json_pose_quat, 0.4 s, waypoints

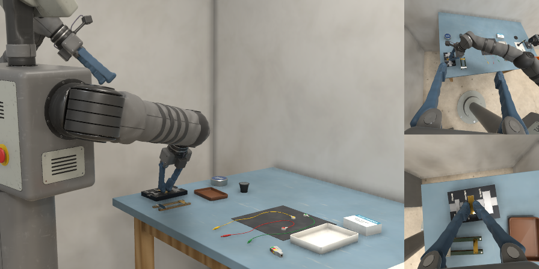R 634 175 853, 6 45 -89, 99 -14 0, 8. L 394 174 1242, 57 -41 -71, -47 -87 13, 124. Camera -656 -1176 1387, 73 66 -18, 67 -74 0
{"right": {"position": [0.634, 0.175, 0.853], "rotation": [0.151, -0.735, -0.638, -0.175], "gripper": 0.008}, "left": {"position": [0.394, 0.174, 1.242], "rotation": [0.148, 0.902, -0.203, 0.352], "gripper": 0.124}}

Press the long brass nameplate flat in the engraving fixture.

{"right": {"position": [0.633, 0.172, 0.871], "rotation": [0.169, -0.729, -0.634, -0.195], "gripper": 0.040}}
